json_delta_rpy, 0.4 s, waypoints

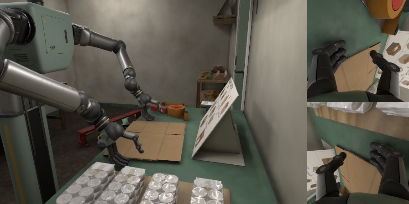R 502 -237 41, 65 -4 -76, -76 -5 -65, 60, tips 0 -39 145, 23 38 146, 0 38 146, -23 38 146. L 540 242 40, 63 -8 -77, 75 -17 63, 60, tips 0 40 145, 23 -38 147, 0 -38 147, -23 -38 147. Base. Camera 671 -892 427, -12 96 -26, 99 12 -3

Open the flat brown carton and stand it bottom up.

{"right": {"position": {"x": 0.8, "y": 0.3, "z": -3.5}, "thumb": {"thumb_x": 0.0, "thumb_y": 0.2, "thumb_z": 0.1}, "index": {"index_x": 0.0, "index_y": 0.4, "index_z": -0.2}, "middle": {"middle_x": 0.0, "middle_y": 0.5, "middle_z": -0.2}, "ring": {"ring_x": 0.0, "ring_y": 0.5, "ring_z": -0.2}}, "left": {"position": {"x": 0.0, "y": -1.0, "z": -2.8}, "grip": 0.47, "thumb": {"thumb_x": 0.0, "thumb_y": -0.4, "thumb_z": 0.0}, "index": {"index_x": 0.0, "index_y": 0.2, "index_z": -0.3}, "middle": {"middle_x": 0.0, "middle_y": 0.1, "middle_z": -0.3}, "ring": {"ring_x": 0.0, "ring_y": 0.2, "ring_z": -0.3}}, "base": {"forward": 0.0, "left": -0.1, "turn_left": 0.0}}
